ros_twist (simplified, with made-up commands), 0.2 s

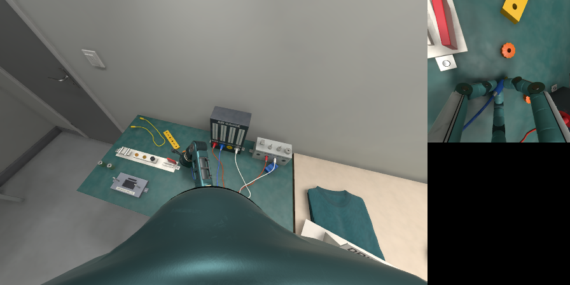R 500 100 820, 40 -1 -92, 45 -87 20, 11, tips 0 -13 151, 16 9 150, -10 6 150. Base. Camera 100 -5 1598, 55 -4 -83, -7 -100 0

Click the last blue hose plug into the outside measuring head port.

twist: {linear: {x: -0.004, y: 0.002, z: 0.030}, angular: {x: -0.01, y: -0.69, z: 0.00}}
gripper: {position: 0.000}
thumb: {thumb_x: 0.000, thumb_y: 0.013, thumb_z: -0.007}
index: {index_x: -0.013, index_y: -0.009, index_z: -0.008}
middle: {middle_x: 0.008, middle_y: -0.003, middle_z: -0.003}
cmd_vel: {linear: {x: 0.000, y: 0.000}, angular: {z: 0.00}}
